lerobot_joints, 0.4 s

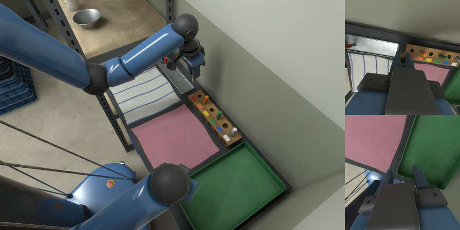R joints -7 -8 125 8 -103 -29, 413 -143 88, 22 17 -96, 63 -78 1, 56. L joints -1 25 90 -3 -101 9, 622 220 126, 24 4 -97, 16 -99 0, 14. Torso joints 691. Base. Camera 340 -272 695, 19 51 -84, 93 -37 -1
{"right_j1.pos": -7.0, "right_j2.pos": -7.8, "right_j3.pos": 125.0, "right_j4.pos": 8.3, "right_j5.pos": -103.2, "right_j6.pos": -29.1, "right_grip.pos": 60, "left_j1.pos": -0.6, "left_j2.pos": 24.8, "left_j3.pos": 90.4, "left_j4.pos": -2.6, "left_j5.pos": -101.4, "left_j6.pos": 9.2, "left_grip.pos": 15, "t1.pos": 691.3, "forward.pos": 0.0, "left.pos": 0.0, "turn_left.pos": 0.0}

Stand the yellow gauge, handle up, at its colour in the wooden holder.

{"right_j1.pos": -7.0, "right_j2.pos": -7.9, "right_j3.pos": 125.1, "right_j4.pos": 8.3, "right_j5.pos": -103.2, "right_j6.pos": -29.0, "right_grip.pos": 60, "left_j1.pos": -11.2, "left_j2.pos": 29.2, "left_j3.pos": 83.1, "left_j4.pos": -4.9, "left_j5.pos": -99.1, "left_j6.pos": 19.2, "left_grip.pos": 8, "t1.pos": 691.3, "forward.pos": -0.1, "left.pos": -0.1, "turn_left.pos": 0.0}
